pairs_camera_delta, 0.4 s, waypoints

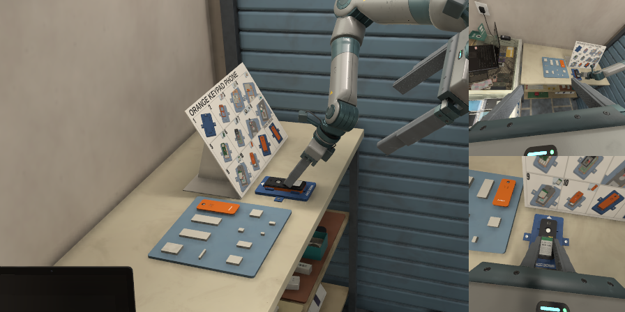R 166 66 1742, -46 66 59, 40 -45 80, 33. L 256 -66 953, -50 40 77, 34 -73 60, 128. Base. Camera 1757, -8 -89 -46

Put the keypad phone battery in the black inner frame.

R: position x=+0 y=-4 z=-1 rotation rx=+0.0 ry=+0.0 rz=+0.0 grip=+15 | L: position x=+0 y=+0 z=+0 | base forward=+0 left=+0 turn_left=+0.0
